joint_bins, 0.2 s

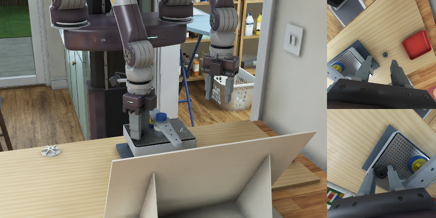R joints -16 48 26 74 0 32 -30, 496 -60 993, 0 0 -100, -72 69 0, 33. L joints -1 31 29 89 0 31 -43, 472 185 1064, 1 0 -100, 70 72 1, 48. Torso joints 890. Base. Camera 1502 -314 1519, -87 28 -40, 30 95 2

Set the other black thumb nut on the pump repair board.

128 128 128 128 128 129 129 3 128 128 128 128 128 128 128 131 128 128 128 128
